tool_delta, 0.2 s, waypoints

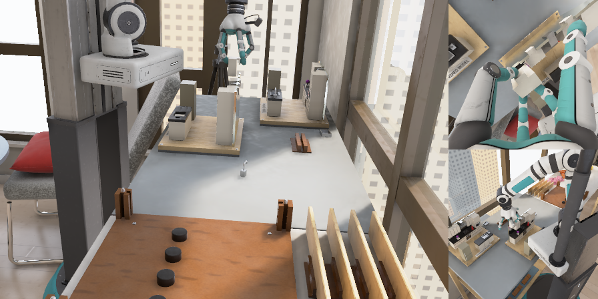R 43 286 1541, -1 96 -28, -100 1 9, 39, tips 0 -28 146, 101 -33 139, 16 22 147, -17 22 146, -93 -31 143. Base. Camera 518, 1 37 93, 100 -4 0

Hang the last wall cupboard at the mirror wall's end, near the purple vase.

R499499506500500500485t500507497i502500499m498495498r501496498l500500500 B500500500
